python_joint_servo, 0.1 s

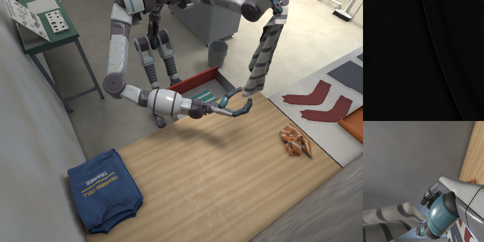R joints 81 34 -76 87 61 24 131, 842 49 1147, 2 81 59, 95 17 -26, 50, tips 21 23 153, 30 93 154, 6 93 154. L joints 115 16 -19 62 87 -103 -77, 823 97 1556, 57 -35 -74, 41 90 -11, 0, tips 20 -48 154, 32 -61 154, 6 -61 155. Torso joints 490. Base. Camera 1301 -560 1971, -49 28 -83, 50 87 0
right.servo_j([1.408, 0.600, -1.325, 1.510, 1.067, 0.418, 2.280])
right.gripper.move(0.050)
right.move_thumb(0.021, 0.023, 0.153)
right.move_index(0.030, 0.093, 0.154)
right.move_middle(0.006, 0.093, 0.154)
left.servo_j([2.005, 0.274, -0.339, 1.084, 1.512, -1.798, -1.343])
left.gripper.move(0.000)
left.move_thumb(0.020, -0.048, 0.154)
left.move_index(0.032, -0.061, 0.154)
left.move_middle(0.006, -0.061, 0.155)
torso.move(0.490)
base.move(0.000, 0.000, 0.000)

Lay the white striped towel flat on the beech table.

right.servo_j([1.412, 0.586, -1.317, 1.517, 1.100, 0.398, 2.245])
right.gripper.move(0.049)
left.move_thumb(0.024, -0.078, 0.140)
left.move_index(0.028, -0.041, 0.145)
left.move_middle(0.006, -0.051, 0.149)
